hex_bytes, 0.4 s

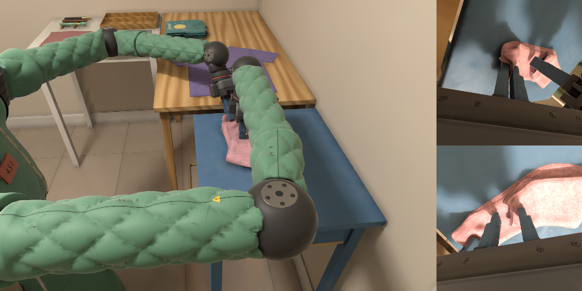R 80 602 776, 0 100 -1, -3 -1 -100, 31. L 44 598 854, 24 82 -51, 34 -57 -75, 4. Base. Camera 1401, 0 65 76, 100 -1 0

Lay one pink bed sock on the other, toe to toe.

7FD94E5B38008197FFC327FD8057FF800800800FFF800800800
